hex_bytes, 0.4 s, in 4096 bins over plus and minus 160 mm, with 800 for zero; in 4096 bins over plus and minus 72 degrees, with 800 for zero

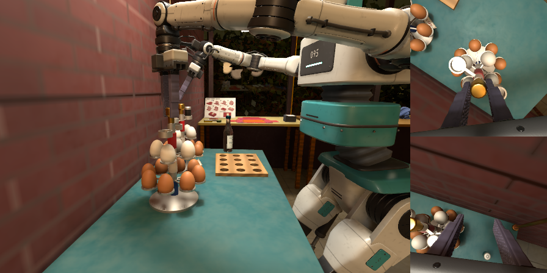R -124 26 1058, -50 87 -2, -4 -1 100, 59. L -101 62 625, 0 100 0, 61 0 -79, 30. Base. Camera 339, 0 21 98, 100 1 0

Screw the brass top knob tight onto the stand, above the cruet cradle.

800800800800800800894808801802802802D07CDF800800800
